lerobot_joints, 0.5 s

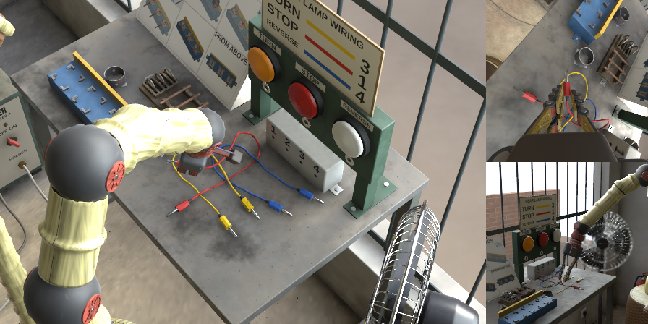R joints -32 -2 22 116 38 33 -136, 410 344 920, 6 43 -90, 66 66 36, 15. Torso joints 88. Camera -31 -650 2345, 30 52 -80, 86 -51 0
{"j1.pos": -31.9, "j2.pos": -2.3, "j3.pos": 22.0, "j4.pos": 116.0, "j5.pos": 37.6, "j6.pos": 32.6, "j7.pos": -136.2, "grip.pos": 11, "t1.pos": 87.7}

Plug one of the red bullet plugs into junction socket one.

{"j1.pos": -29.9, "j2.pos": -0.6, "j3.pos": 19.7, "j4.pos": 117.6, "j5.pos": 40.9, "j6.pos": 26.9, "j7.pos": -104.7, "grip.pos": 0, "t1.pos": 87.7}
